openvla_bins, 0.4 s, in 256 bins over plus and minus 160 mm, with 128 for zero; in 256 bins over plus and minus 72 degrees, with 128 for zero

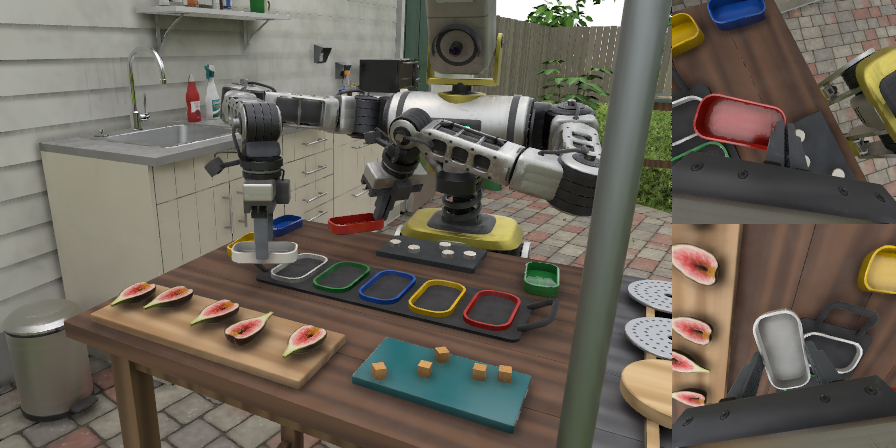R -122 36 928, 0 95 31, 1 -31 95, 57. L 91 -20 1093, -20 70 68, 91 -12 39, 2. Base. Camera 407, 0 -95 -31

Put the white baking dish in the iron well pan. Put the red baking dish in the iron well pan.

145 118 150 128 87 114 125 187 148 60 128 103 120 0 128 128 128
